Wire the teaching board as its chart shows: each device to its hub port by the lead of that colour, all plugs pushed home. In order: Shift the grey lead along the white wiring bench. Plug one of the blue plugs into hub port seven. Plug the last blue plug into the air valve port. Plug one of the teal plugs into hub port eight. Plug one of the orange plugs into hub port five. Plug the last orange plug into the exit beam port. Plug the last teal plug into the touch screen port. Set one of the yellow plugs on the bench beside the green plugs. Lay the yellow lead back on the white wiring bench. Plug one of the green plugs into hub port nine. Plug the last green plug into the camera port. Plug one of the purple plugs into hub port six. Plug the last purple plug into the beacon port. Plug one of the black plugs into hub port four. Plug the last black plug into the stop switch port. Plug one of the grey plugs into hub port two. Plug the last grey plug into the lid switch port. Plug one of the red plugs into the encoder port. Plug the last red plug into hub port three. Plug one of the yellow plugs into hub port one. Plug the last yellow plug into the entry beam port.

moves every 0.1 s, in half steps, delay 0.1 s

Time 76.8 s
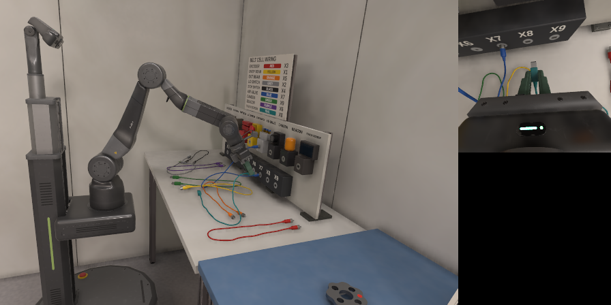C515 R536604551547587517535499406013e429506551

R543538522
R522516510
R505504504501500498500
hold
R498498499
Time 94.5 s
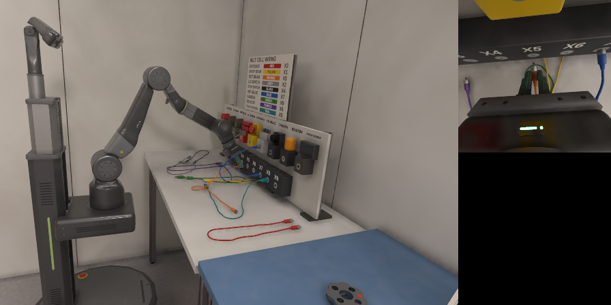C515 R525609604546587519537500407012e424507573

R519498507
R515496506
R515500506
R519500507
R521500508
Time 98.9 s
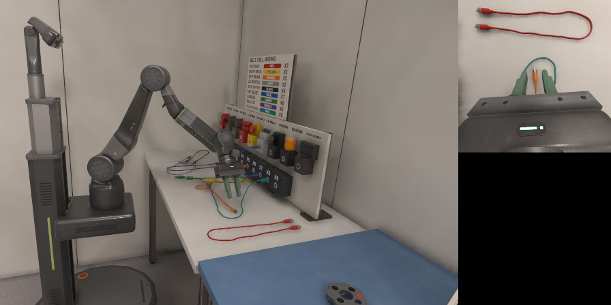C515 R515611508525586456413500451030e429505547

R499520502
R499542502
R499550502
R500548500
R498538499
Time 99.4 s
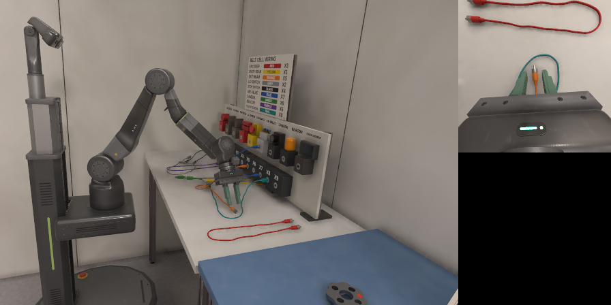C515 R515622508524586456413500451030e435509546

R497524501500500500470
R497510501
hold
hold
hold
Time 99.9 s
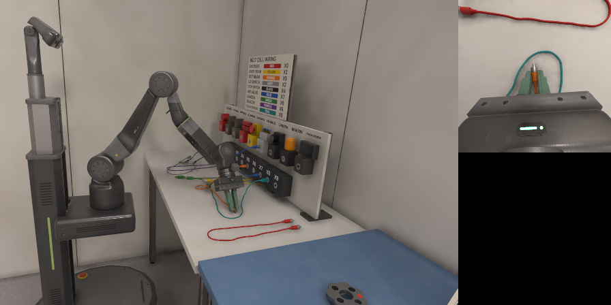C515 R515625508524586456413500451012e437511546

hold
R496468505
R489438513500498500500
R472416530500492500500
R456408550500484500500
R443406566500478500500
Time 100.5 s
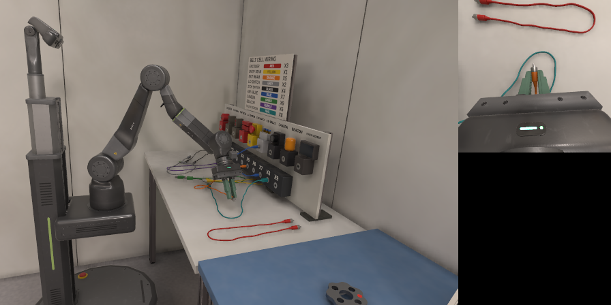C515 R511611513527586457415500447012e428505548

R436412574500476500500
R433416582500474500500
R435420589502470501500
R437428594501468503500
R440434597501466503500
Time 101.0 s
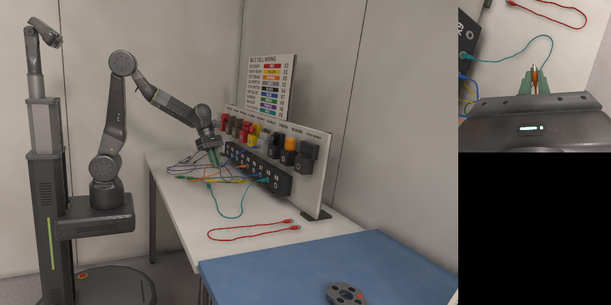C515 R492586537538586467434500425012e390493551

R446440604500464500500
R451446610500462500500
R457454616501462503500
R463462623501462503500
R471472628502460501500
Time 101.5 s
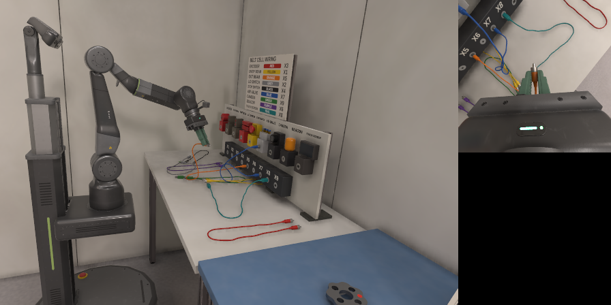C515 R480573564546586480460500408012e373492546

R481482632502460501500
R489490633501460503500
R496496635502462501500
R505504634502464501500
R514510635502464501500
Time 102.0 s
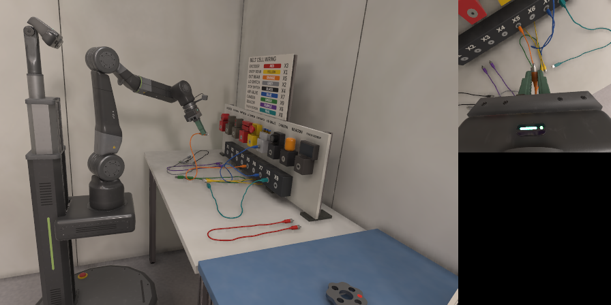C515 R476569604550586499499500400012e378492550

R527512634502464501500
R536514631502468501500
R549518625502470501500
R561520617500472500500
R572520598501478498500
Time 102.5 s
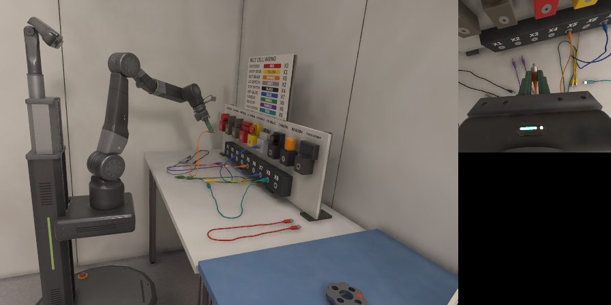C515 R486573635548587513526500403012e391494566

R577518580503482499500
R570514554503488499500
R555510531
R531504514501498498500
hold
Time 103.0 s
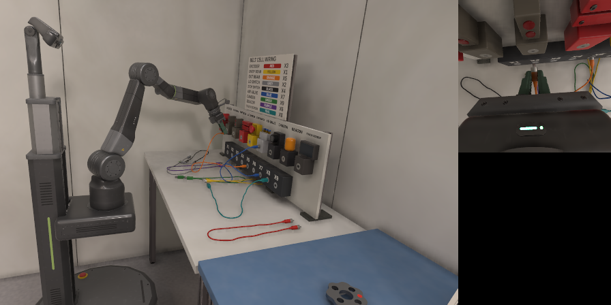C515 R503577652546587519537500407012e406503583

R501498498
hold
hold
hold
hold
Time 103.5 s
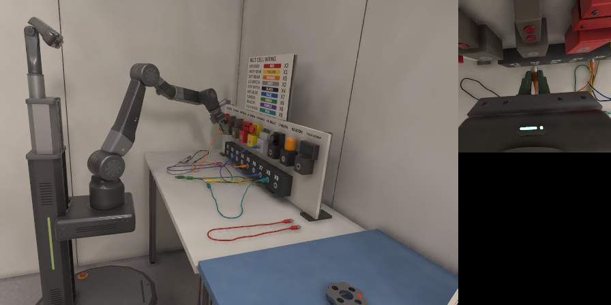C515 R503577652547586519537500407012e407503584

hold
R499498497
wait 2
R510498502
R521498506
R523500507
R517498506
R513498505
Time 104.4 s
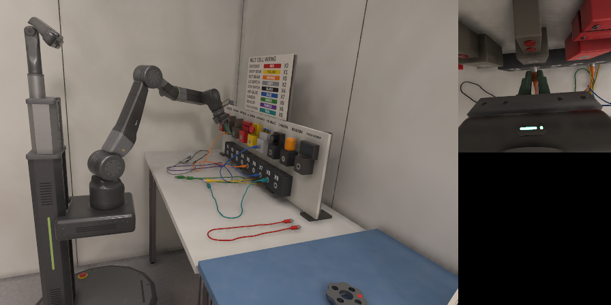C515 R508577654546587519537500407012e410505586

R515498506
R519498507
R521498508
hold
hold
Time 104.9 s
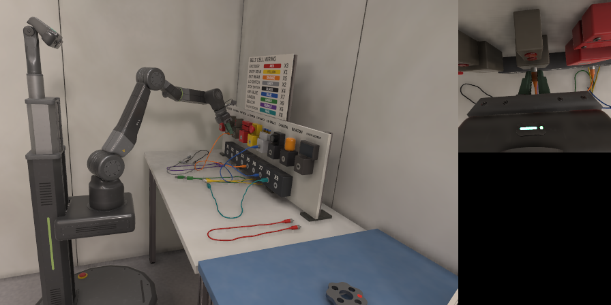C515 R510577655545587518537500407012e413507589

R504498501
R498498499
R497498497
hold
hold
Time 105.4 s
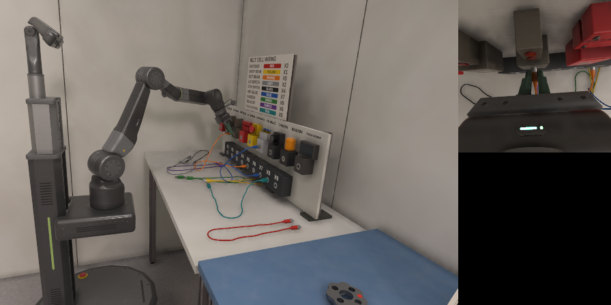C515 R510577655547586519537500407012e412506588

hold
hold
R497496497
hold
hold
R497496497500500500518
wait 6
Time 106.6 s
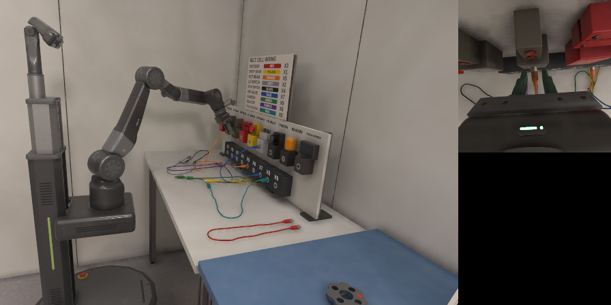C515 R510577655547587519537500407030e412506588

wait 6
R478480490
R453462476500498500500
R425462455500490500500
R411482435500478500500
R421508413500464500500
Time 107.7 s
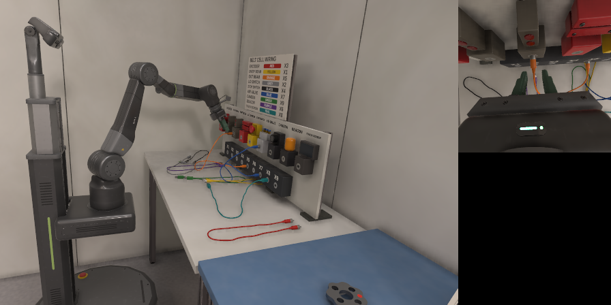C515 R501571650546587520540500408030e404501580

R439532394499454502500
R461546387499446502500
R478552387499442502500
R493552388499440502500
R498550390497438501500
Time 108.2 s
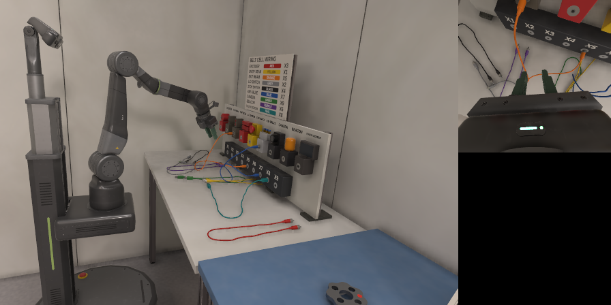C515 R486580622532586538576500435030e391493559

R498548390498436499500
R500548387500436500500
R500548385500438500500
R500550385497442501500
R498558390497448501500
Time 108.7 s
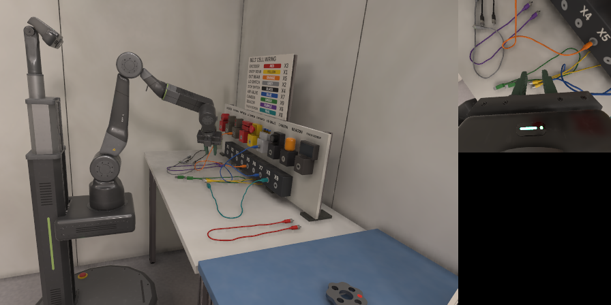C515 R486595588503586551600500494030e406496553

R500564404498456499500
R499562434498468499500
R498556465497478501500
R499534487497488501500
R500512496498496499500
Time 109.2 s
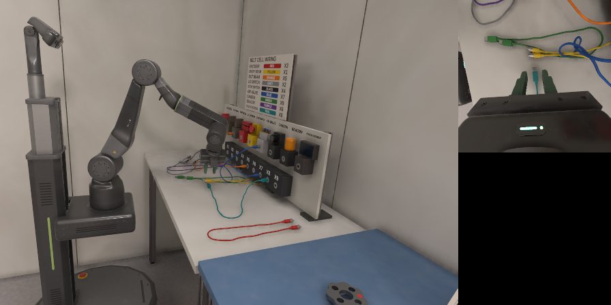C515 R486611569487586549597501525030e422502550

hold
hold
R497498501
hold
R497498501
R497498503
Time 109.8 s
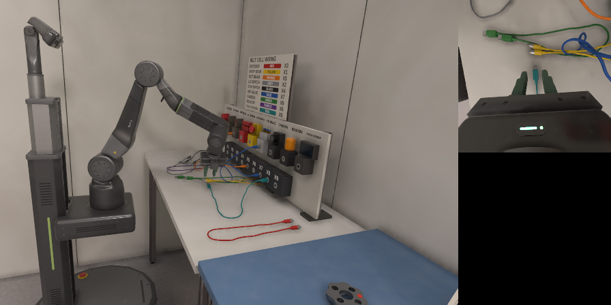C515 R486611569487587548597500526030e421502550

hold
hold
hold
R497522501
R499544502
R500550500
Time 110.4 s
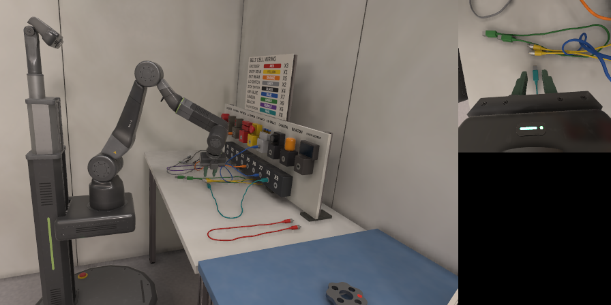C515 R486613569487587548597500526030e422502550

R500548500
R498538499
R498524499501502498470
R498510499
R498502499500500500500
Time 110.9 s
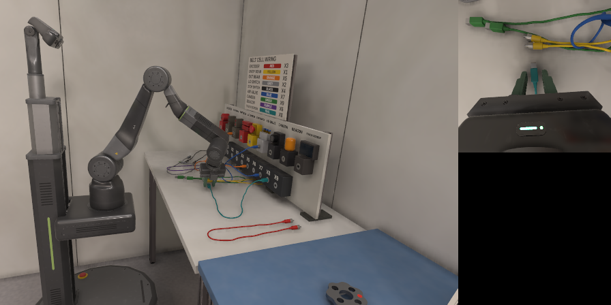C515 R487625569487586549597500525030e430506550

hold
R497498501
hold
hold
hold
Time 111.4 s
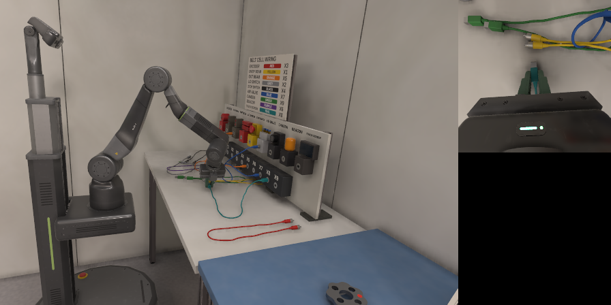C515 R486625569487586549597500525014e430506550

R500468496
R504436489500504500500
R514414467498514499500
R525408443500526500500
R534408425500536500500
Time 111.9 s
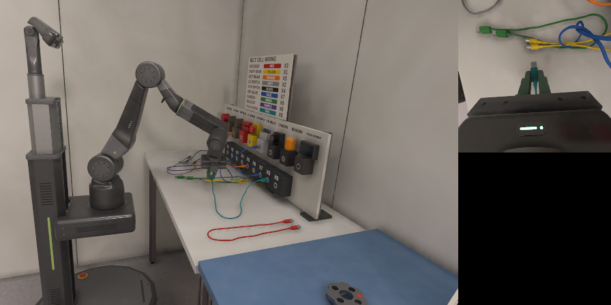C515 R490608562493587549599500515014e420501547

R543414414500544500500
R551422408500548500500
R557430406500552500500
R563438406500554500500
R567446407499556497500
